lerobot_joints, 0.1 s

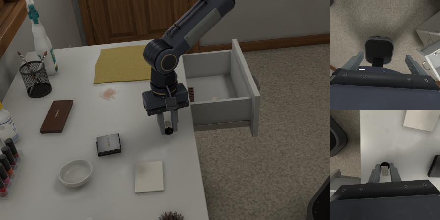R joints 33 65 7 46 -28 61 -78, 580 -497 792, 0 0 -100, 86 -51 0, 24. L joints -42 36 5 92 -18 68 56, 371 -71 1051, 0 0 -100, 0 -100 0, 110. Torso joints 536. Camera 1157 100 1473, -55 -58 -60, -67 73 -9
{"right_j1.pos": 32.8, "right_j2.pos": 64.9, "right_j3.pos": 7.4, "right_j4.pos": 45.9, "right_j5.pos": -27.6, "right_j6.pos": 61.3, "right_j7.pos": -77.9, "right_grip.pos": 22, "left_j1.pos": -42.4, "left_j2.pos": 35.7, "left_j3.pos": 5.1, "left_j4.pos": 92.1, "left_j5.pos": -17.9, "left_j6.pos": 68.3, "left_j7.pos": 55.9, "left_grip.pos": 100, "t1.pos": 536.2}

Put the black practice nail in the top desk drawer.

{"right_j1.pos": 35.2, "right_j2.pos": 57.7, "right_j3.pos": 7.7, "right_j4.pos": 53.5, "right_j5.pos": -27.2, "right_j6.pos": 60.6, "right_j7.pos": -79.3, "right_grip.pos": 17, "left_j1.pos": -42.4, "left_j2.pos": 35.7, "left_j3.pos": 5.1, "left_j4.pos": 92.1, "left_j5.pos": -17.9, "left_j6.pos": 68.3, "left_j7.pos": 55.9, "left_grip.pos": 100, "t1.pos": 536.2}
